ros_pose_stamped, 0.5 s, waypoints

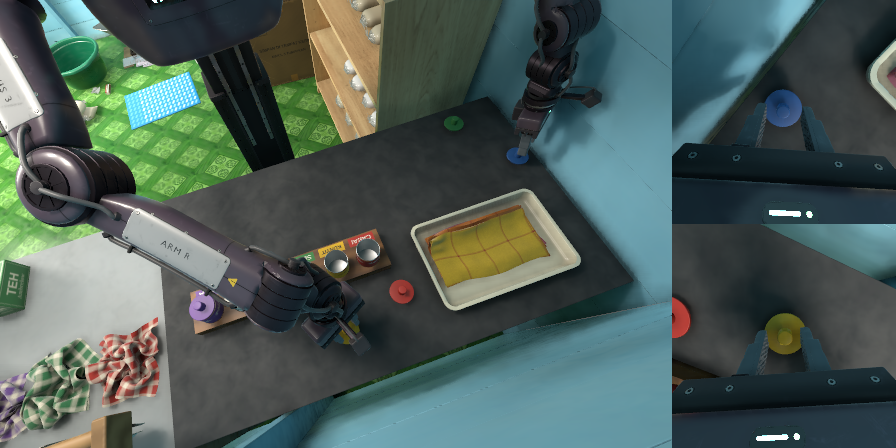R 583 9 39, 23 10 -97, 39 -92 0, 37. L 370 605 58, 21 13 -97, 52 -86 0, 39. Base. Camera 654 14 693, -41 10 -91, 40 91 -8
right_pose: {position: {x: 0.5834, y: 0.0093, z: 0.0392}, orientation: {x: -0.972, y: -0.199, z: -0.123, w: 0.025}}
right_gripper: {position: 0.0365}
left_pose: {position: {x: 0.3697, y: 0.6053, z: 0.0581}, orientation: {x: -0.956, y: -0.266, z: -0.121, w: 0.036}}
left_gripper: {position: 0.0394}
base: {forward: 0.0000, left: 0.0000, turn_left: 0.000}

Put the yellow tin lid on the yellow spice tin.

right_pose: {position: {x: 0.5835, y: 0.0087, z: 0.0281}, orientation: {x: -0.972, y: -0.199, z: -0.124, w: 0.026}}
right_gripper: {position: 0.0370}
left_pose: {position: {x: 0.3698, y: 0.6052, z: 0.0581}, orientation: {x: -0.956, y: -0.266, z: -0.121, w: 0.036}}
